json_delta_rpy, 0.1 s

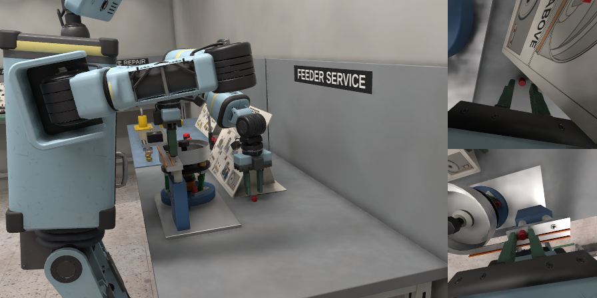R 229 -32 217, -1 1 -100, -1 -100 -1, 25. L 481 37 38, -1 0 -100, 99 15 -1, 31. Base. Camera 101 -1165 494, 23 94 -24, 97 -25 -6

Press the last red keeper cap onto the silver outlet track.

{"left": {"position": {"x": 0.0, "y": 0.2, "z": -5.7}, "rotation": {"roll": 0.0, "pitch": -0.3, "yaw": 0.2}}}
